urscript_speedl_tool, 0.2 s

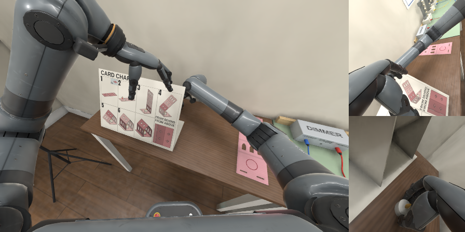R 6 513 511, 0 100 3, -97 -1 25, 30, tips 16 21 124, 26 69 125, 6 67 125, -14 62 121. L -71 220 294, 0 100 -1, -90 -1 -43, 96, tips 17 13 122, 29 -106 123, 6 -107 125, -18 -107 121. Base. Camera 1331, 0 75 66, 100 0 0

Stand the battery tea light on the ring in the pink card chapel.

speedl(in_tool([-0.001, 0.001, -0.006, 0.00, 0.00, 0.00]), a=5) # right
rq_move(215) # right
set_thumb([0.000, -0.011, 0.004]) # right
set_index([0.000, 0.000, 0.000]) # right
set_middle([0.000, 0.000, 0.000]) # right
set_ring([0.000, 0.000, 0.000]) # right
speedl(in_tool([0.000, 0.000, 0.000, 0.00, 0.00, 0.00]), a=5) # left
rq_move(0) # left
set_thumb([0.000, 0.000, 0.000]) # left
set_index([0.000, 0.000, 0.000]) # left
set_middle([0.000, 0.000, 0.000]) # left
set_ring([0.000, 0.000, 0.000]) # left
set_base([0.000, 0.000, 0.00])
